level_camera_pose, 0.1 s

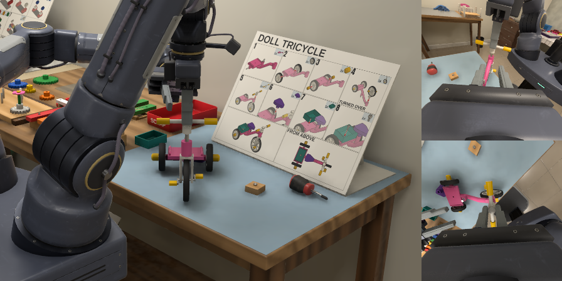R -34 437 1267, 0 100 0, 5 0 -100, 17. L -55 450 1382, 17 26 -95, -98 -8 -20, 30. Base. Camera 618, 1 36 93, 100 -3 0
R491609567500600500505500400017 L486612595517526405402492480030 B500500500

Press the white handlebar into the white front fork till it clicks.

R491610567500600500505500400008
